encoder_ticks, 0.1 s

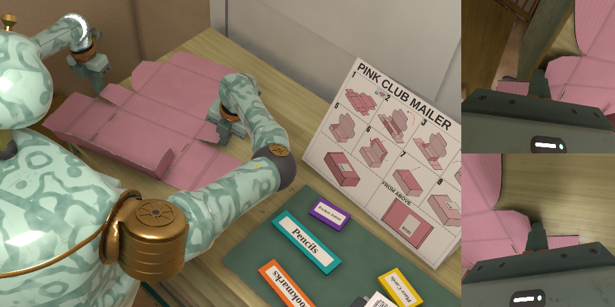R joints 74 23 -84 65 106 -85 70, 561 -127 16, 1 19 -98, -7 -98 -19, 0. L joints 66 28 -58 50 101 -101 42, 590 275 17, -1 -18 -98, -7 -98 18, 0. Torso joints 383. Base. Camera -289 -522 1118, 58 25 -78, 41 -91 0
2893,2310,1088,2788,3259,1078,2839,0,2795,2368,1391,2622,3197,898,2531,0,383,0,0,2048

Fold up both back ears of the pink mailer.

2892,2321,1107,2801,3276,1088,2826,0,2800,2368,1408,2618,3232,888,2524,0,383,0,0,2048
